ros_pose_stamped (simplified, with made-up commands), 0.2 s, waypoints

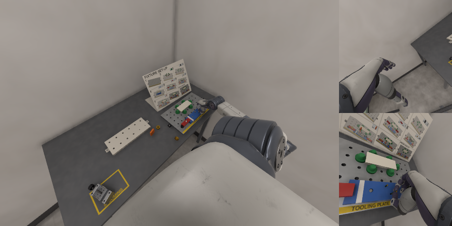R 348 -627 53, 3 -1 -100, 87 -50 3, 0, tips 18 37 106, 19 53 108, 7 43 69, -10 41 61, -21 40 55. L 332 511 484, 0 0 -100, -100 0 0, 96, tips 15 12 123, 21 -106 124, 4 -106 125, -13 -107 122, -28 -104 102. Base. Head -45 50. Camera 104 -54 720, 45 -45 -77, -71 -71 0
right_pose: {position: {x: 0.3483, y: -0.6275, z: 0.0535}, orientation: {x: 0.866, y: 0.500, z: 0.013, w: 0.011}}
right_gripper: {position: 0.0000}
right_thumb: {thumb_x: 0.0177, thumb_y: 0.0366, thumb_z: 0.1061}
right_index: {index_x: 0.0194, index_y: 0.0530, index_z: 0.1079}
right_middle: {middle_x: 0.0068, middle_y: 0.0433, middle_z: 0.0689}
right_ring: {ring_x: -0.0098, ring_y: 0.0412, ring_z: 0.0609}
right_little: {little_x: -0.0214, little_y: 0.0402, little_z: 0.0554}
left_pose: {position: {x: 0.3318, y: 0.5108, z: 0.4842}, orientation: {x: -0.707, y: 0.707, z: 0.000, w: 0.000}}
left_gripper: {position: 0.0960}
left_thumb: {thumb_x: 0.0150, thumb_y: 0.0120, thumb_z: 0.1231}
left_index: {index_x: 0.0211, index_y: -0.1057, index_z: 0.1242}
left_middle: {middle_x: 0.0040, middle_y: -0.1062, middle_z: 0.1253}
left_ring: {ring_x: -0.0126, ring_y: -0.1069, ring_z: 0.1215}
left_little: {little_x: -0.0282, little_y: -0.1044, little_z: 0.1022}
base: {forward: 0.0000, left: 0.0000, turn_left: 0.000}
head: {pan: -0.784, tilt: 0.874}

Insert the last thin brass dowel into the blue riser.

right_pose: {position: {x: 0.3487, y: -0.6277, z: 0.0525}, orientation: {x: 0.866, y: 0.500, z: 0.020, w: 0.022}}
right_thumb: {thumb_x: 0.0180, thumb_y: 0.0391, thumb_z: 0.1050}
right_index: {index_x: 0.0197, index_y: 0.0506, index_z: 0.1067}
right_middle: {middle_x: 0.0067, middle_y: 0.0433, middle_z: 0.0688}
right_ring: {ring_x: -0.0099, ring_y: 0.0406, ring_z: 0.0612}
right_little: {little_x: -0.0214, little_y: 0.0394, little_z: 0.0559}
head: {pan: -0.781, tilt: 0.874}
